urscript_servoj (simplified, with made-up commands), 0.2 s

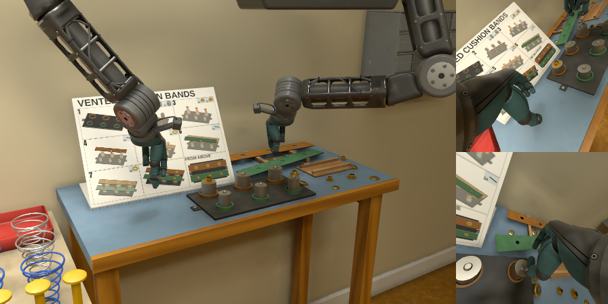R joints -23 14 -53 110 -49 -74 78, 240 -34 96, 4 -1 -100, 96 -27 4, 10, tips 17 29 106, 18 65 107, 6 43 74, -10 40 66. L joints -12 88 -81 125 -64 -42 121, 112 332 110, -1 -1 -100, -94 34 0, 51, tips 15 -14 125, 24 -80 125, 7 -80 125, -10 -40 66. Torso joints 634. Base. Camera -888 511 500, 89 -32 -31, -34 -94 0
right: servoj([-0.4074, 0.2507, -0.9246, 1.9255, -0.8531, -1.2864, 1.3609])
right: rq_move(228)
right: set_thumb([0.017, 0.029, 0.106])
right: set_index([0.018, 0.065, 0.107])
right: set_middle([0.006, 0.043, 0.074])
right: set_ring([-0.010, 0.040, 0.066])
left: servoj([-0.2084, 1.5275, -1.4192, 2.1756, -1.1246, -0.7346, 2.1203])
left: rq_move(119)
left: set_thumb([0.015, -0.014, 0.125])
left: set_index([0.024, -0.080, 0.125])
left: set_middle([0.007, -0.080, 0.125])
left: set_ring([-0.010, -0.040, 0.066])
set_torso([0.634])
set_base([0.000, 0.000, 0.0000])

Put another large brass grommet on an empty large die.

right: servoj([-0.4459, 0.2848, -0.8168, 1.9585, -0.8292, -1.3092, 1.4428])
right: set_thumb([0.017, 0.028, 0.106])
right: set_middle([0.006, 0.044, 0.073])
left: servoj([-0.2082, 1.5261, -1.4189, 2.1745, -1.1237, -0.7347, 2.1191])
left: rq_move(120)
left: set_thumb([0.015, -0.013, 0.125])
left: set_ring([-0.010, -0.040, 0.065])
set_base([0.000, 0.000, -0.0003])
